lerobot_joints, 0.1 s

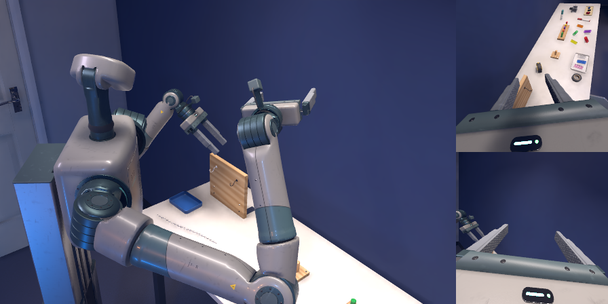R joints 76 25 -22 124 -102 70 10, 534 1 780, 38 92 -7, 91 -36 21, 128. L joints -19 39 63 135 -94 97 -18, 375 506 357, 69 -28 -67, -40 -92 -2, 70. Torso joints 861. Camera 332 -1094 1237, 4 87 -49, 100 -4 1
{"right_j1.pos": 75.7, "right_j2.pos": 24.6, "right_j3.pos": -22.1, "right_j4.pos": 123.9, "right_j5.pos": -102.1, "right_j6.pos": 69.5, "right_j7.pos": 10.0, "right_grip.pos": 100, "left_j1.pos": -19.3, "left_j2.pos": 38.9, "left_j3.pos": 63.3, "left_j4.pos": 134.9, "left_j5.pos": -94.3, "left_j6.pos": 96.6, "left_j7.pos": -18.0, "left_grip.pos": 55, "t1.pos": 861.0}

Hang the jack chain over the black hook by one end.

{"right_j1.pos": 75.7, "right_j2.pos": 24.6, "right_j3.pos": -22.1, "right_j4.pos": 123.9, "right_j5.pos": -102.1, "right_j6.pos": 69.5, "right_j7.pos": 10.0, "right_grip.pos": 100, "left_j1.pos": -21.5, "left_j2.pos": 33.9, "left_j3.pos": 54.3, "left_j4.pos": 135.4, "left_j5.pos": -105.4, "left_j6.pos": 94.4, "left_j7.pos": -20.7, "left_grip.pos": 51, "t1.pos": 861.0}
